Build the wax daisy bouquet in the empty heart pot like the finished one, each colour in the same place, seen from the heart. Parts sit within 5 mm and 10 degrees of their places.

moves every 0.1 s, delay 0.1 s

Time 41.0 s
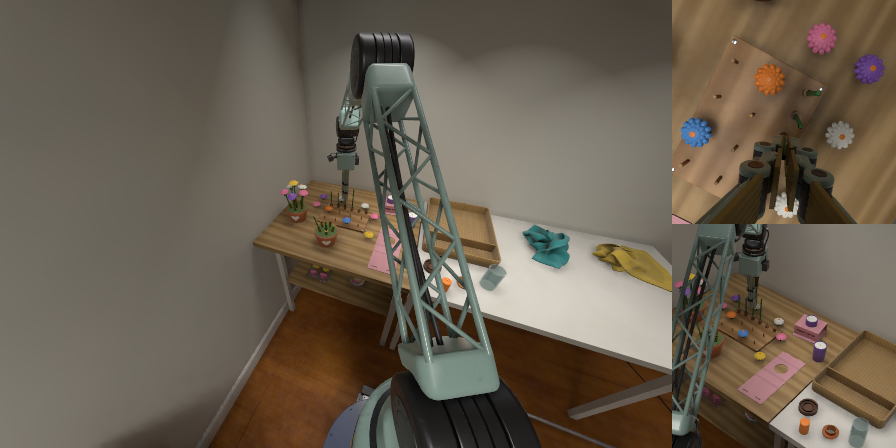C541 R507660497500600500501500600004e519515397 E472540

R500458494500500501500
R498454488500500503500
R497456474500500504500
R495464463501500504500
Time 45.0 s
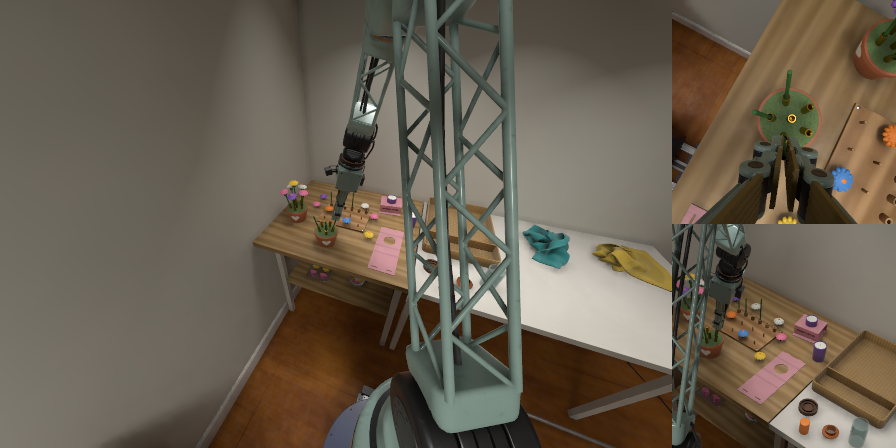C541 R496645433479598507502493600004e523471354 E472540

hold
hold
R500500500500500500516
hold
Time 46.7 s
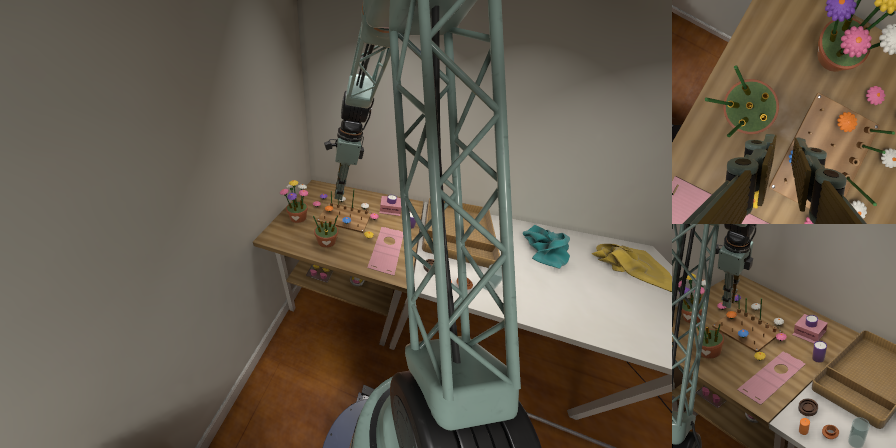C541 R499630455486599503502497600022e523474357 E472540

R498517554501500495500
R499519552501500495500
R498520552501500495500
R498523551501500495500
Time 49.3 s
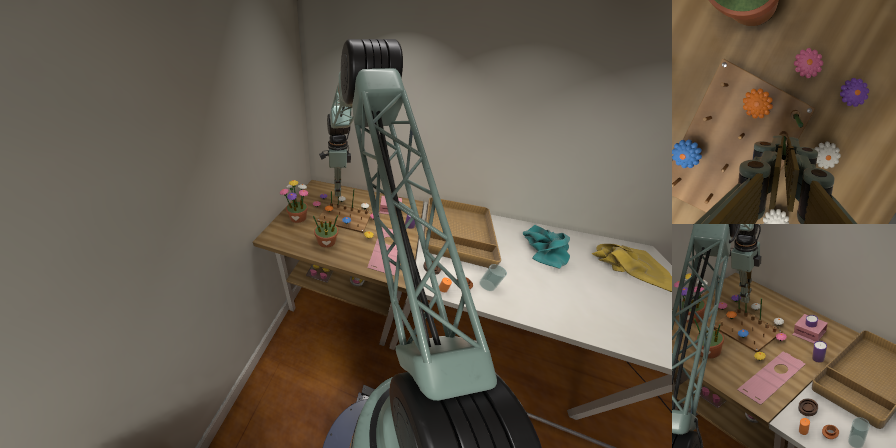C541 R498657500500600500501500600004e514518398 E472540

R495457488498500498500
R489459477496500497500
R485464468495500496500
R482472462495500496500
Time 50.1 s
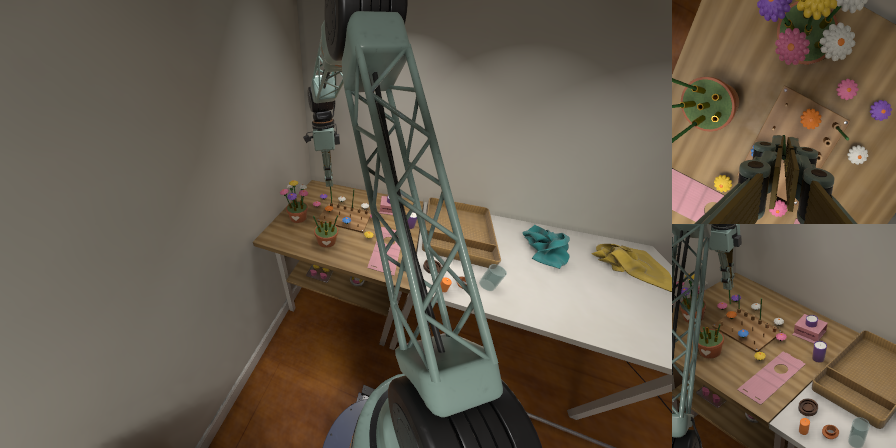C541 R486630476508599494502506600004e506496379 E472540

R479495453494500497500
R480501454494500497500
R481508457494500497500
R486516467495501498500
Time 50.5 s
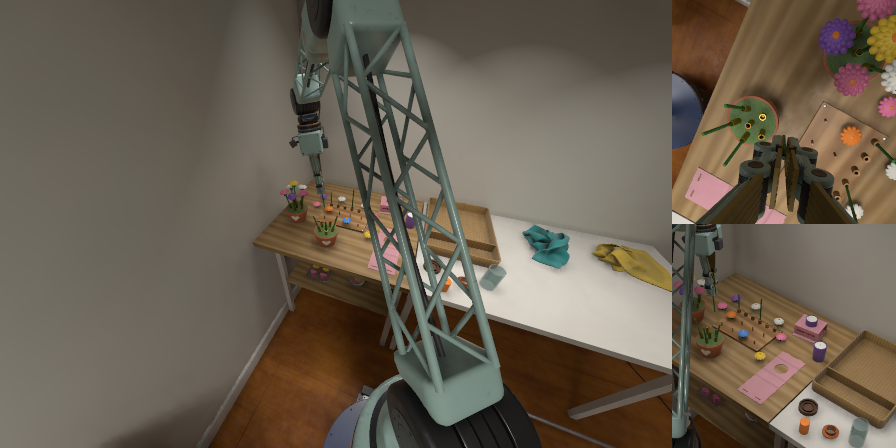C541 R477629456513598488502512599004e500488370 E472540

R492520478496501499500
R498519489497500500500
R500515496
R501508499
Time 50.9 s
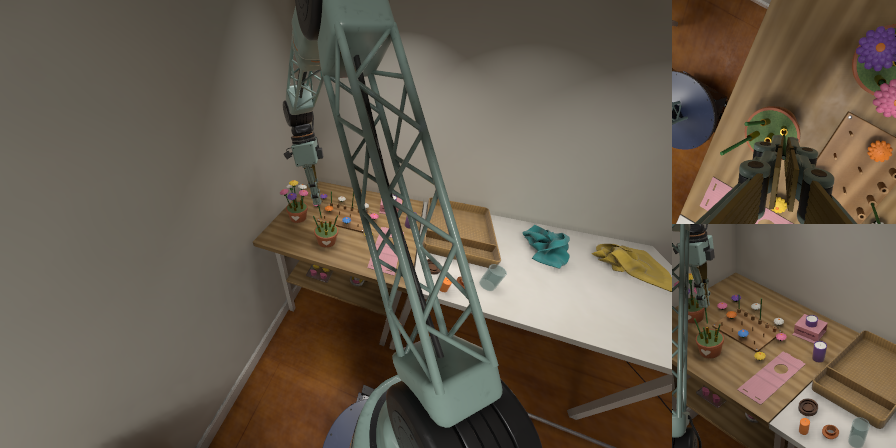C541 R475636448515598484502516599004e496488368 E472540

hold
R500500499
hold
hold
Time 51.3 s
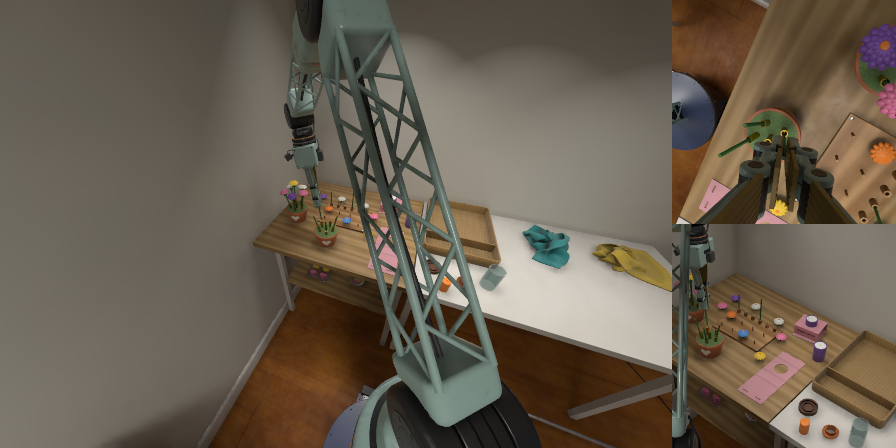C541 R475637448515598484502516599004e496489369 E472540

R499501500
R499503500
R500504499
R501505499
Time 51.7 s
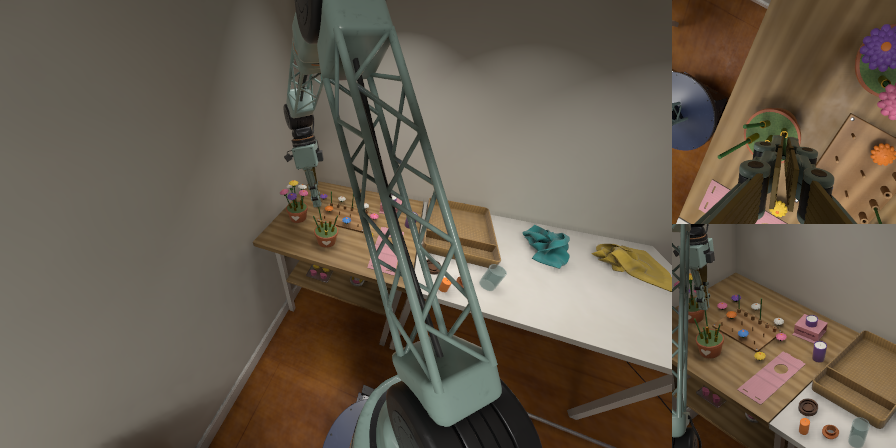C541 R475638448515598484502516599004e496489370 E472540

R501505499
R501505500
R500504500
R500504500
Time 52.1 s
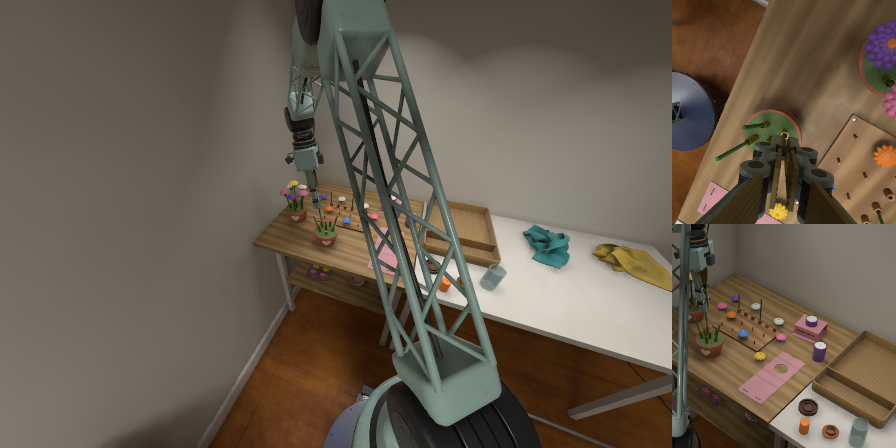C541 R475640447515598484502516599004e496490370 E472540

R501505499
R501505499
R500504499
R500504500499500499500
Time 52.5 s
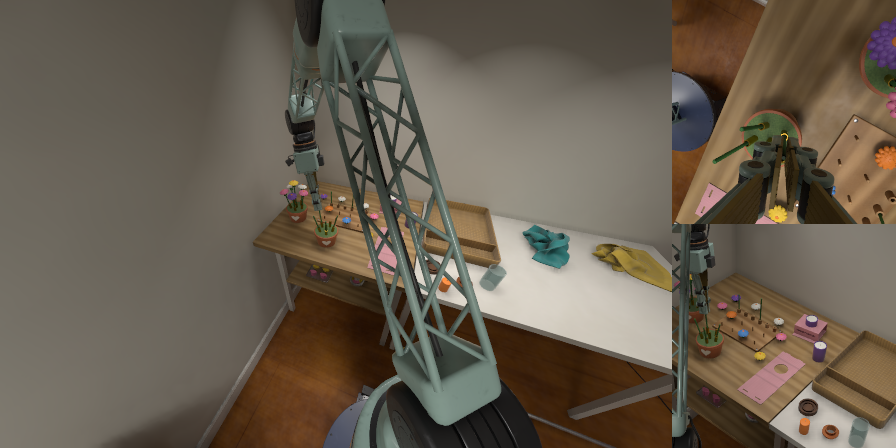C541 R475642447515598484502516599004e495491371 E472540

R500505500
R500506500499500499500
R500505500499500499500
R500505500499500499500
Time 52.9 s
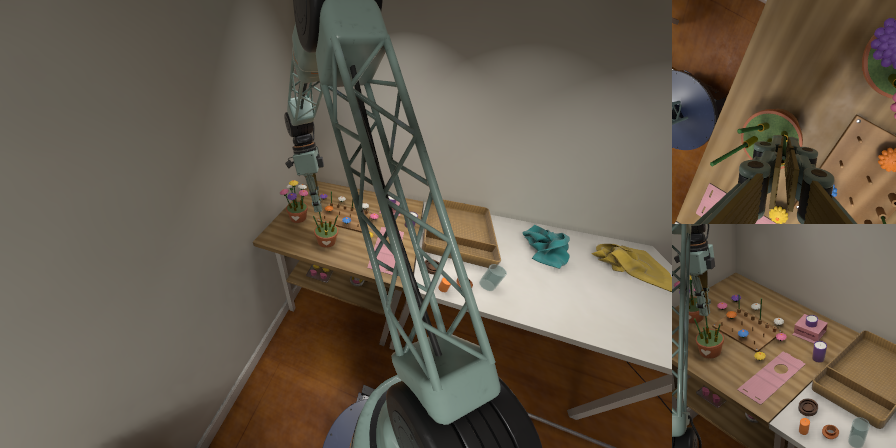C541 R475644447516597483503517598004e495492372 E472540

R500505500499500499500
R500504500499500499500
hold
hold
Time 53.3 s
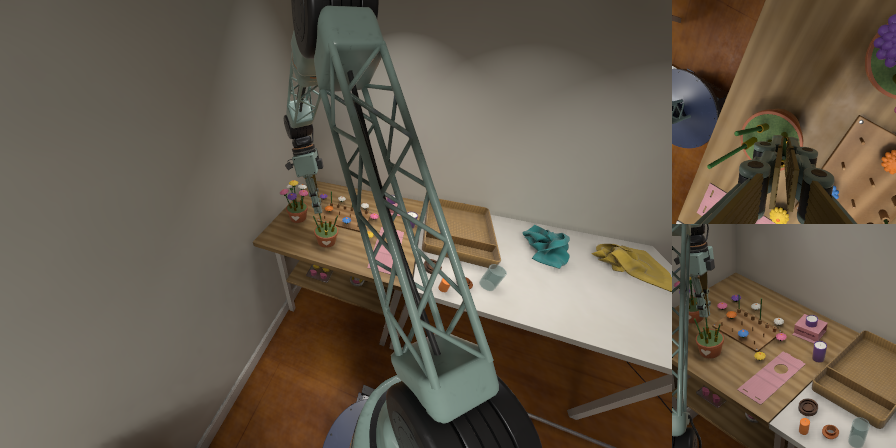C541 R475646447518597481503519598004e494495374 E472540

hold
R500500499500500500516
hold
hold
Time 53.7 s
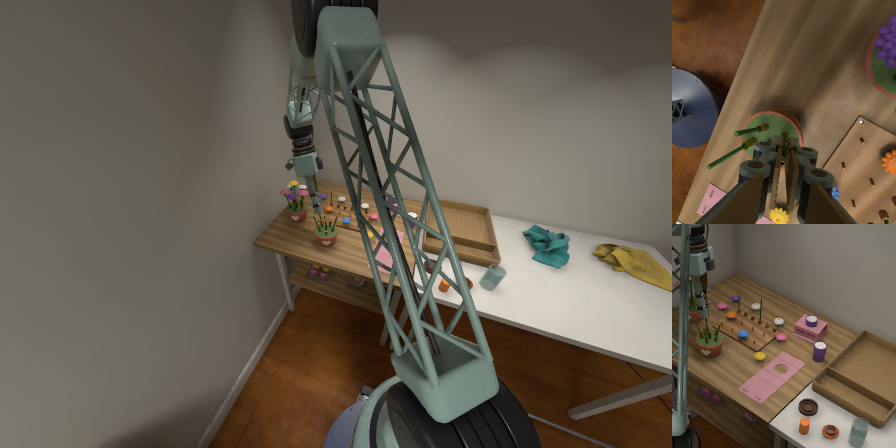C541 R475646447518597481503519598004e493495374 E472540

hold
hold
hold
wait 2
R499488502
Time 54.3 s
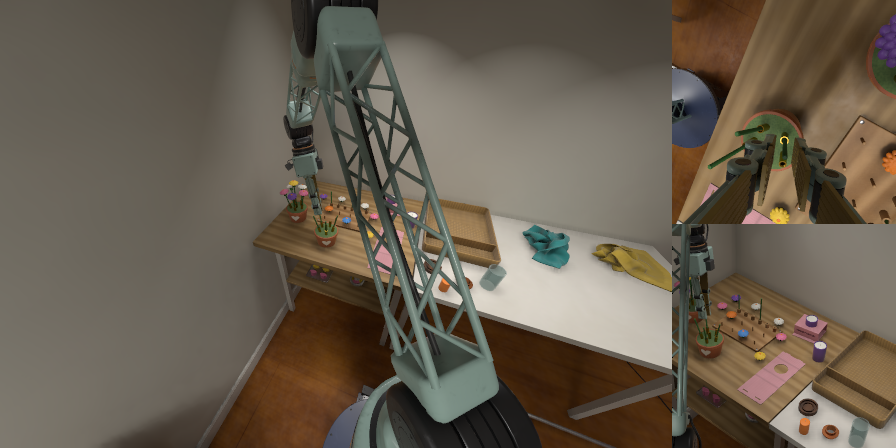C541 R475646447518597481503519598022e493495374 E472540

R498476506
R500468517501500501500
R503472529503500503500
R508484541504500504500
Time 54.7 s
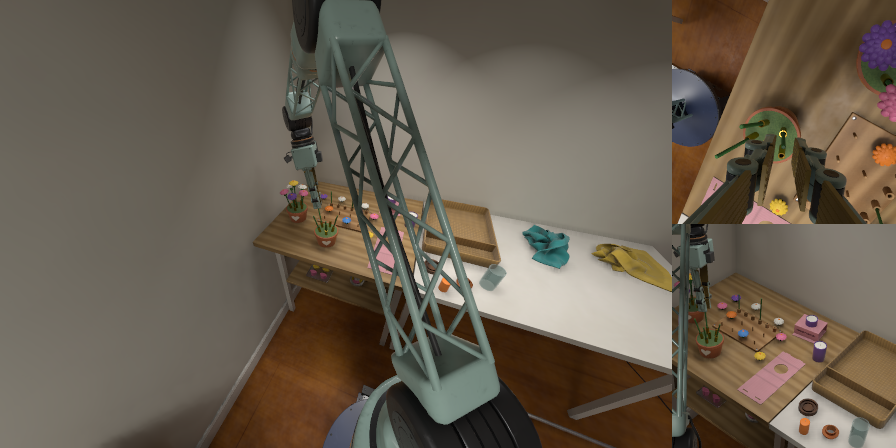C541 R475638450517597482503518598022e495493372 E472540

R512496548504500504500
R513508552505500504500
R513512551506500504500
R514515551506500505500
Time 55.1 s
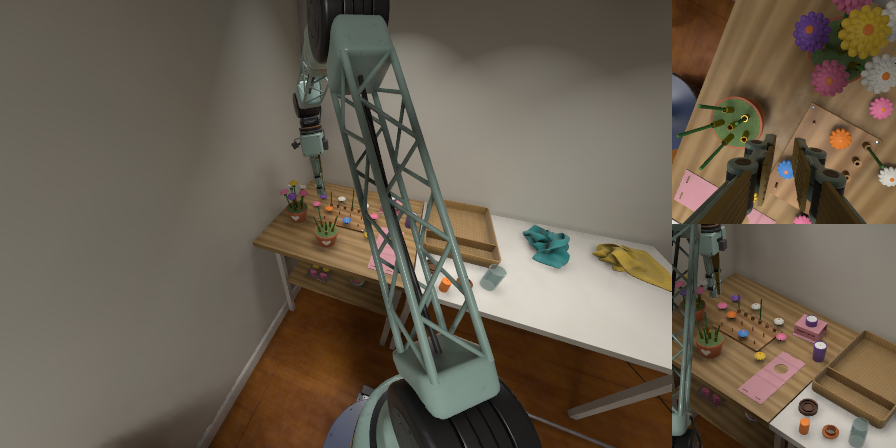C541 R479634469512598486502513599022e500498379 E472540

R514518551507500505500
R514520549507500505500
R512522546508500504500
R511528542507500504500
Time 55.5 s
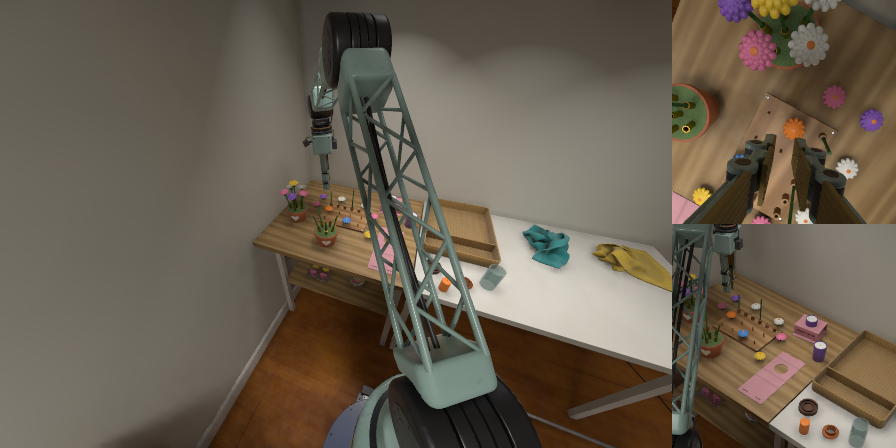C541 R484640490505600493501507600022e505510391 E472540

R509531534506500503500
R507532521505500502500
R502530508
R500523501
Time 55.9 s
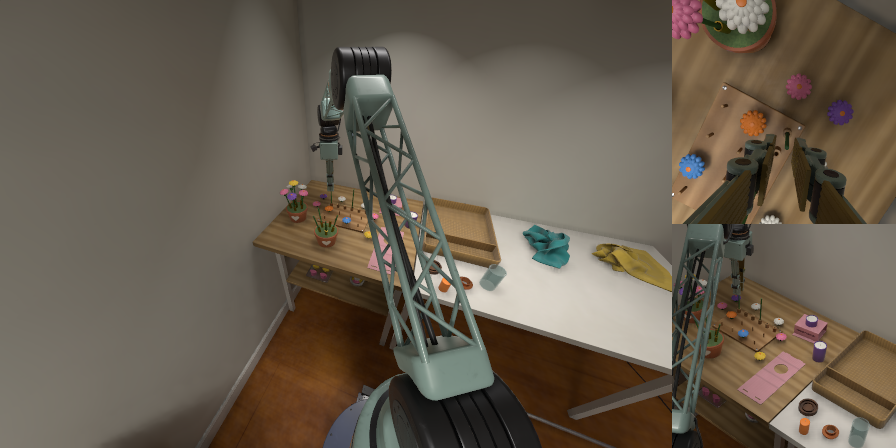C541 R488653504501600498501502600022e508522399 E472540

R500517500
R500508500
hold
hold
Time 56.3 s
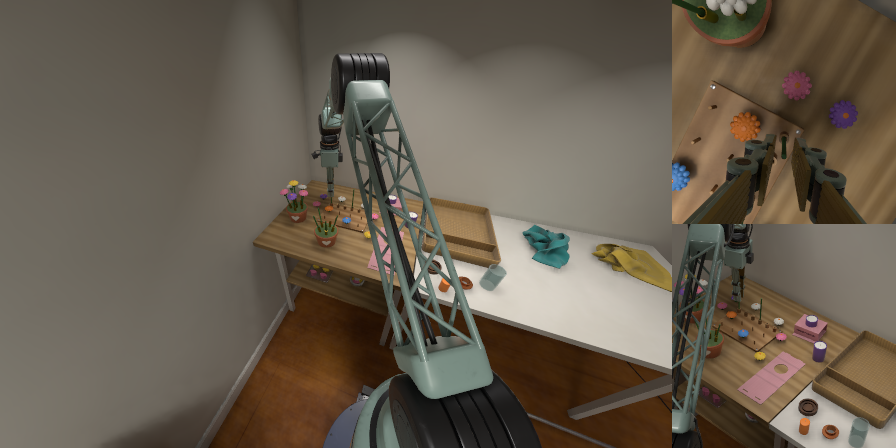C541 R488660504501600500501500600022e508524400 E472540

hold
R500500500500500500478
hold
hold
hold
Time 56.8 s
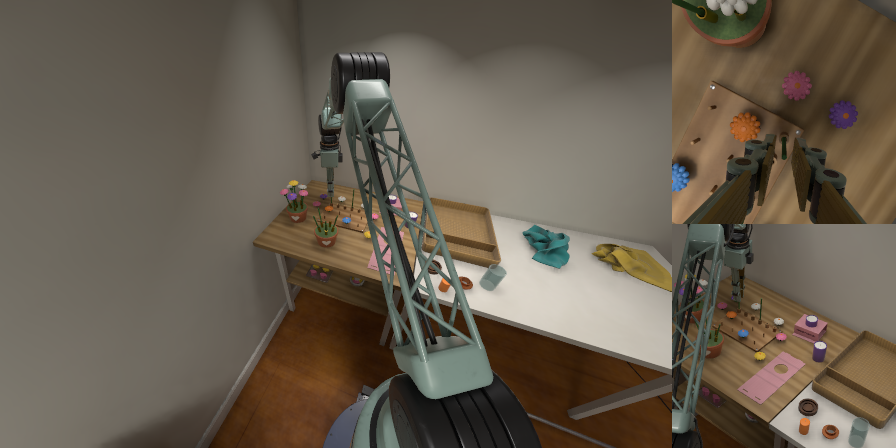C541 R488660504501600500501500600021e508524400 E472540

hold
hold
hold
hold
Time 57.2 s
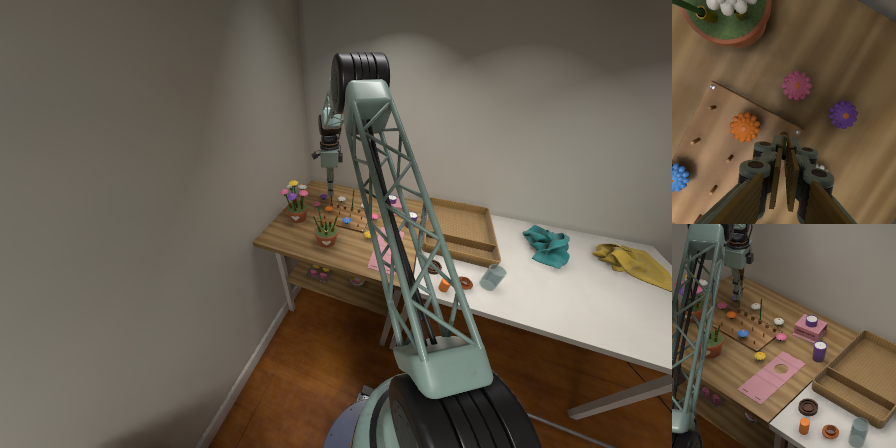C541 R488660504501600500501500600004e508524400 E472540

R501489500
R501476499
R501462494499500501500
R501458488497500501500
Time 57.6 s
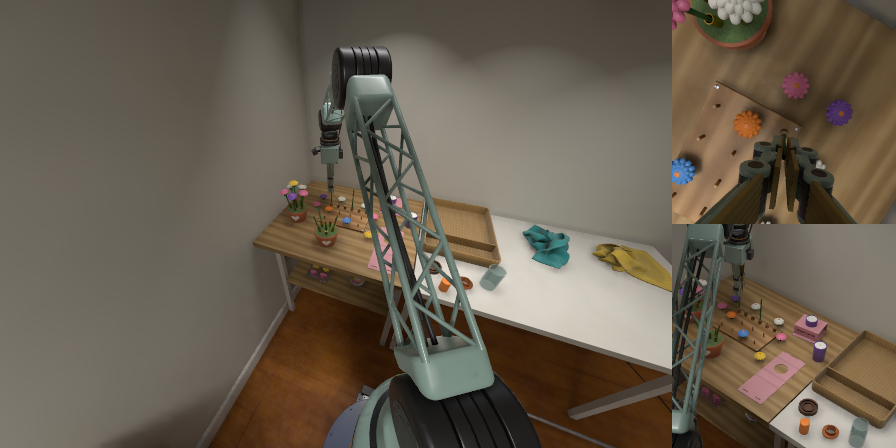C541 R488653504500600501501499600004e509521399 E472540

R502459477496500501500
R502464467495500502500
R503470459494500502500
R504476455494500502500
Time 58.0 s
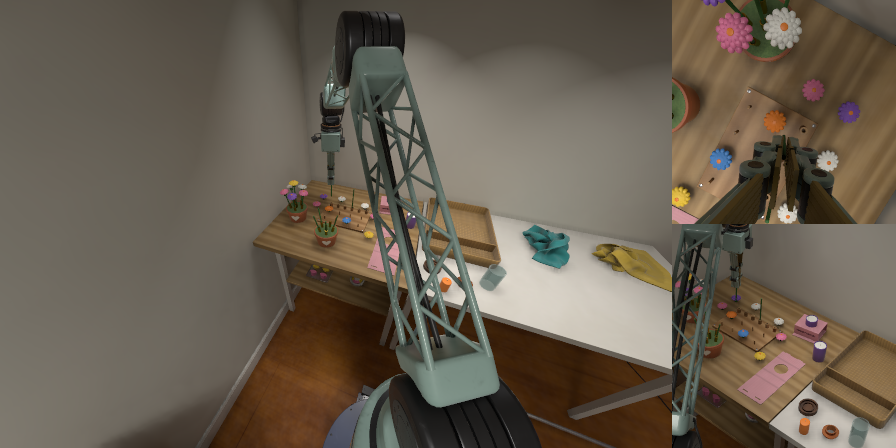C541 R489637493498600497501503600004e511508390 E472540

R503482453493500502500
R503485451493500502500
R503490450493500502500
R504495449493500502500
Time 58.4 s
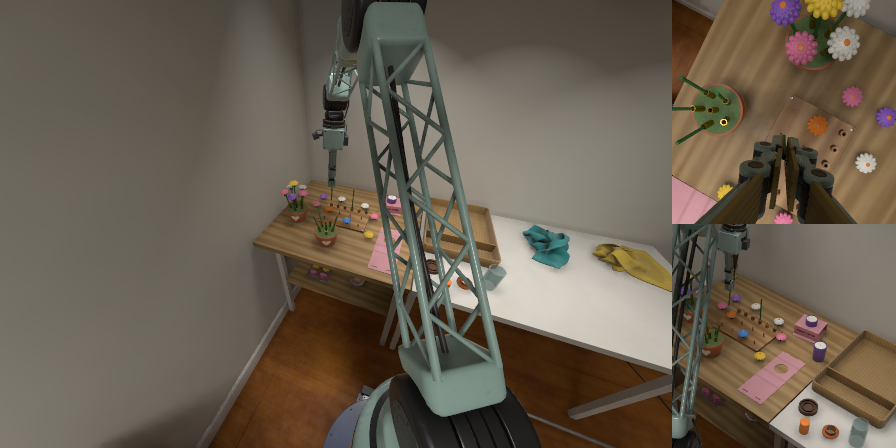C541 R490629473495600492501509600004e514493378 E472540

R503502451493500502500
R502508455494500502500
R501515466495500502500
R501519478496500501500
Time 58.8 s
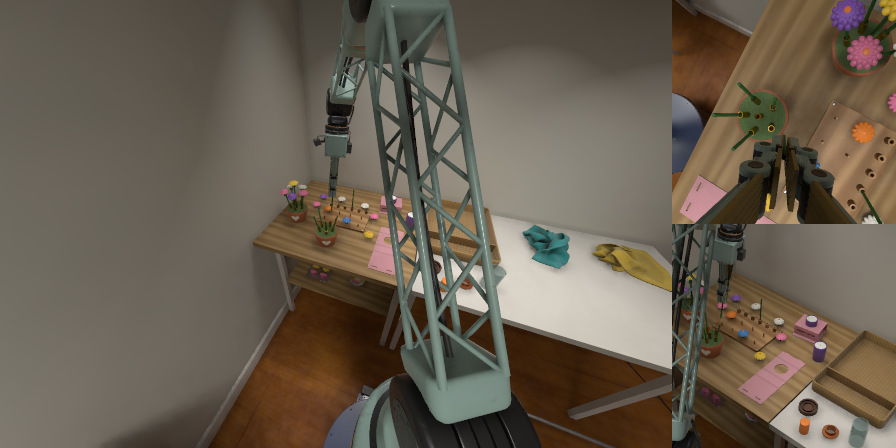C541 R491631453492599486501514599004e516483368 E472540

R500519490
R499515496
R499508498
hold
